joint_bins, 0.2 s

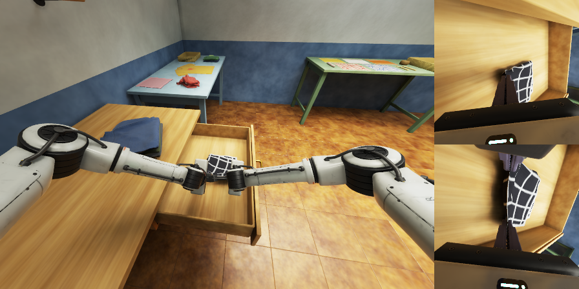R joints 75 17 -113 88 33 -66 15, 573 -88 702, 61 -10 -79, 78 -12 62, 3. L joints 84 15 -125 90 34 -50 11, 574 52 710, 61 -10 -79, 78 -12 62, 2. Torso joints 312. Base. Head 0 42. Camera 154 0 1288, 74 0 -67, 0 -100 0

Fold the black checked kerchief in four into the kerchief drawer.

127 126 127 128 126 124 131 0 126 129 128 130 122 126 132 2 128 128 128 128 128 128
